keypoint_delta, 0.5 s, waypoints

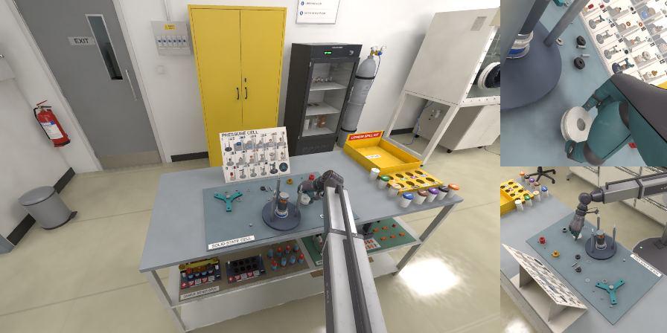R 284 715 739, 11 99 12, -68 -1 73, 26, tips 14 13 122, 15 75 123, 7 33 70, -8 29 64, -17 31 57. Base. Camera 757, 0 57 82, 100 0 0

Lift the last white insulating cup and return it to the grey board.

R501515500490500511510500490t501512498i502485498m500500500r500500499l501500501 B500500500
